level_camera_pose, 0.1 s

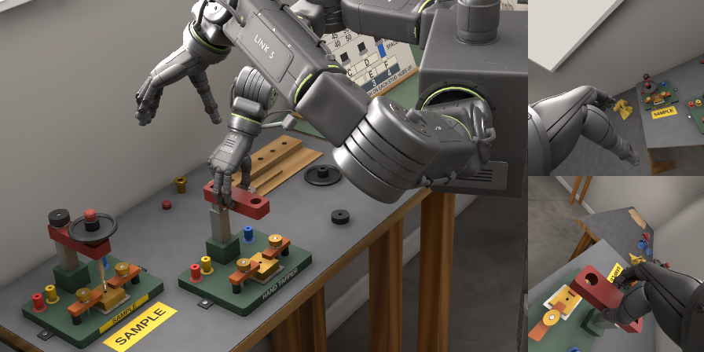R -109 836 1383, -2 100 2, -62 1 -79, 33, tips 13 16 105, 20 61 105, 6 61 105, -9 36 47, -19 36 42. L -152 538 1117, 0 100 0, 97 0 -26, 81, tips 13 10 103, 18 -89 104, 3 -90 105, -11 -90 102, -24 -88 86. Base. Camera 1010, -3 50 87, 100 7 0
R473709596498600502438501421033t500500500i500500500m500500500r500500500l500500500 L462635529500600500597500474081t500500500i500500500m500500500r500500500l500500500 B500500500

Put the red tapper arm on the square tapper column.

R473709595498600502438501421018t501525493i499487497m499488496r500499500
